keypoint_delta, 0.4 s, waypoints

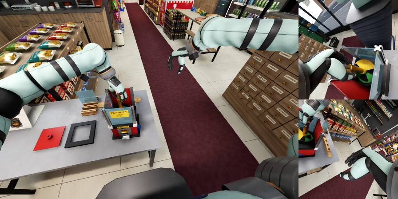R 122 289 437, 0 100 0, -67 0 74, 29, tips 12 18 105, 18 60 106, 3 60 105. L -142 395 349, -13 99 7, -88 -15 46, 21, tips 12 -20 104, 17 -55 106, 3 -53 105. Base. Head -12 45. Camera 672, 1 75 66, 100 -1 0

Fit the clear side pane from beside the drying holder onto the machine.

R500500500503500497497500503t500500500i500501500m500500500 L500499515495499433507500509t501500500i500496499m500494500 B500500500 E501500
